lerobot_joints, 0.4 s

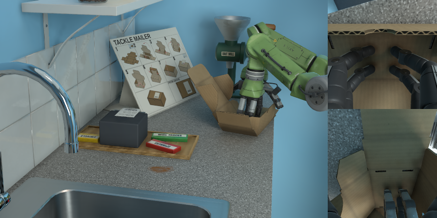R joints 5 -22 77 58 128 152 -60, 471 -190 37, 1 17 -99, -100 6 0, 126, tips 18 -101 127, 18 102 129, -18 102 129, -18 -102 129. L joints -37 -5 66 50 126 137 70, 451 -75 18, 7 -1 -100, 8 100 0, 23, tips 18 20 146, 18 -19 146, -18 -20 146, -18 20 146. Torso joints 738. Base. Camera 121 1423 532, 37 -88 -30, -92 -40 1
{"right_j1.pos": 5.2, "right_j2.pos": -21.6, "right_j3.pos": 77.2, "right_j4.pos": 58.5, "right_j5.pos": 127.6, "right_j6.pos": 151.5, "right_j7.pos": -60.3, "right_grip.pos": 100, "right_thumb_x.pos": 18.5, "right_thumb_y.pos": -100.5, "right_thumb_z.pos": 127.2, "right_index_x.pos": 18.4, "right_index_y.pos": 101.8, "right_index_z.pos": 128.9, "right_middle_x.pos": -18.4, "right_middle_y.pos": 101.9, "right_middle_z.pos": 128.8, "right_ring_x.pos": -18.4, "right_ring_y.pos": -102.5, "right_ring_z.pos": 129.0, "left_j1.pos": -37.4, "left_j2.pos": -5.4, "left_j3.pos": 65.7, "left_j4.pos": 50.4, "left_j5.pos": 125.9, "left_j6.pos": 137.3, "left_j7.pos": 70.1, "left_grip.pos": 18, "left_thumb_x.pos": 18.4, "left_thumb_y.pos": 19.6, "left_thumb_z.pos": 146.0, "left_index_x.pos": 18.4, "left_index_y.pos": -19.5, "left_index_z.pos": 145.8, "left_middle_x.pos": -18.4, "left_middle_y.pos": -19.9, "left_middle_z.pos": 146.4, "left_ring_x.pos": -18.4, "left_ring_y.pos": 20.0, "left_ring_z.pos": 146.2, "t1.pos": 738.4, "forward.pos": 0.0, "left.pos": 0.0, "turn_left.pos": 0.0}

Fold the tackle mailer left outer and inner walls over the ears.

{"right_j1.pos": 5.6, "right_j2.pos": -20.6, "right_j3.pos": 79.9, "right_j4.pos": 51.0, "right_j5.pos": 127.6, "right_j6.pos": 152.5, "right_j7.pos": -61.2, "right_grip.pos": 100, "right_thumb_x.pos": 18.5, "right_thumb_y.pos": -96.0, "right_thumb_z.pos": 131.2, "right_index_x.pos": 18.4, "right_index_y.pos": 95.3, "right_index_z.pos": 134.4, "right_middle_x.pos": -18.4, "right_middle_y.pos": 95.7, "right_middle_z.pos": 134.1, "right_ring_x.pos": -18.4, "right_ring_y.pos": -95.9, "right_ring_z.pos": 133.6, "left_j1.pos": -37.5, "left_j2.pos": -5.2, "left_j3.pos": 62.5, "left_j4.pos": 52.7, "left_j5.pos": 126.6, "left_j6.pos": 135.9, "left_j7.pos": 71.0, "left_grip.pos": 26, "left_thumb_x.pos": 18.5, "left_thumb_y.pos": 21.7, "left_thumb_z.pos": 148.0, "left_index_x.pos": 18.4, "left_index_y.pos": -27.8, "left_index_z.pos": 149.3, "left_middle_x.pos": -18.4, "left_middle_y.pos": -20.2, "left_middle_z.pos": 146.5, "left_ring_x.pos": -18.4, "left_ring_y.pos": 20.1, "left_ring_z.pos": 146.2, "t1.pos": 740.9, "forward.pos": 0.0, "left.pos": -0.1, "turn_left.pos": 0.0}
